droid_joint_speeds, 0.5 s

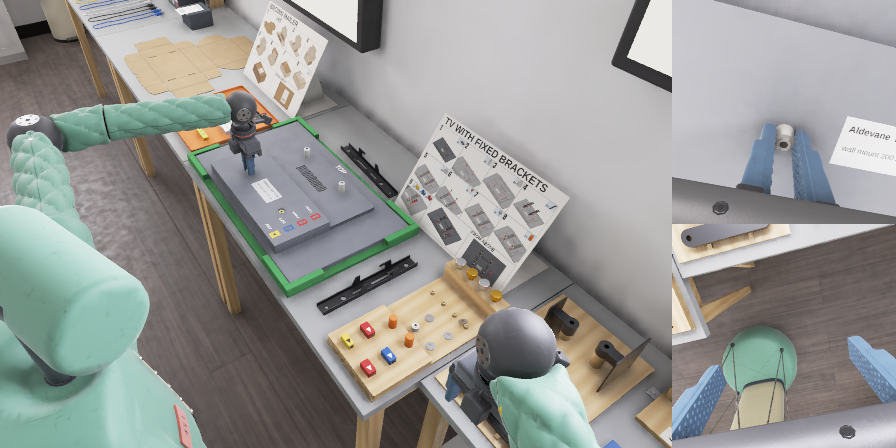R joints 104 68 -80 133 -70 103 -112, 519 -293 290, 0 0 -100, 0 -100 0, 110. L joints 111 90 -114 103 89 -86 13, 605 708 69, 0 0 -100, 0 -100 0, 16. Torso joints 573. Camera 161 -462 1019, 39 61 -69, 84 -54 0

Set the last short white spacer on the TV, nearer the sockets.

[0.00, 0.00, 0.00, 0.00, 0.00, 0.00, 0.00, 0.00, 0.01, 0.00, 0.04, 0.00, 0.01, -0.06, 0.01, 0.75, 0.000]
